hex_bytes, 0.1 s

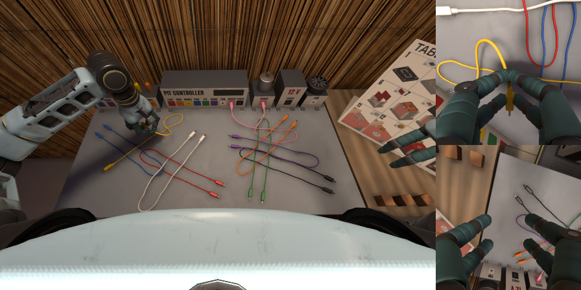R 415 329 146, 0 100 0, -95 0 -30, 40, tips 18 -28 131, 19 28 131, -19 28 131, -19 -28 131. L -238 458 299, 0 100 0, -64 0 -76, 0, tips 18 5 131, 19 -5 132, -19 -8 131, -19 12 130. Base. Head 0 63. Camera 542, 0 89 45, 100 0 0

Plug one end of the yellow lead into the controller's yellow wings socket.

800800800800800800A5880080080080080080080080080080080080083170A7FE7FB8099C0FFF800800800800800800800800800800800800800800800800800
